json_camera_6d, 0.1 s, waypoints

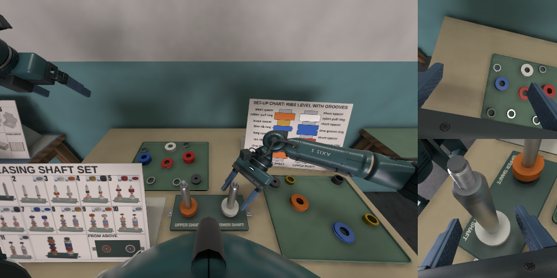R 79 180 444, -56 82 11, -64 -51 58, 70. L -409 -133 400, 0 19 98, 100 0 0, 110. Base. Head 0 41. Camera 1362, 0 -75 -66
{"right": {"position": [0.079, 0.180, 0.444], "rotation": [-0.531, -0.257, -0.808, -0.637, -0.508, 0.580], "gripper": 0.070}, "left": {"position": [-0.409, -0.133, 0.400], "rotation": [0.003, -0.983, 0.186, 1.000, 0.003, 0.000], "gripper": 0.110}, "base": [0.000, 0.000, 0.000], "head": [-0.001, 0.721]}

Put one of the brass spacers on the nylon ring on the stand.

{"right": {"position": [0.078, 0.158, 0.424], "rotation": [-0.525, -0.262, -0.810, -0.637, -0.511, 0.578], "gripper": 0.070}, "left": {"position": [-0.409, -0.133, 0.400], "rotation": [0.009, -0.982, 0.188, 1.000, 0.009, -0.001], "gripper": 0.110}, "base": [0.000, 0.000, 0.000], "head": [-0.004, 0.720]}
